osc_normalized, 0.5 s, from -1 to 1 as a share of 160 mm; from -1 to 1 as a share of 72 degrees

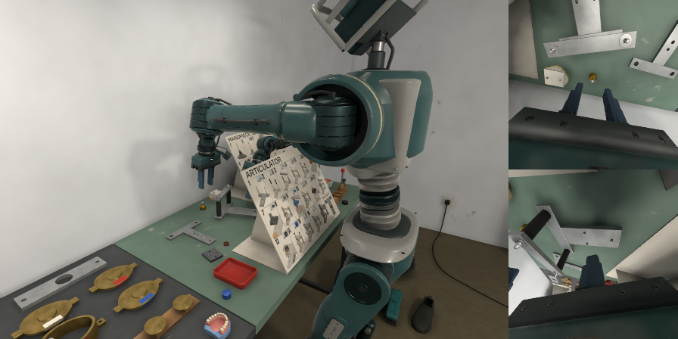R 432 -19 80, 4 54 -84, -85 -42 -31, 0. L 587 45 115, 11 1 -99, 0 100 1, 38. Base. Camera -141 768 510, 54 -78 -32, -82 -57 -1

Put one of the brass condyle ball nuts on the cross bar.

[0.000, 0.000, 0.000, 0.000, 0.000, 0.000, 1.00, 0.116, -0.006, -0.314, 0.000, -0.008, 0.000, 0.31, 0.000, 0.000, 0.000]
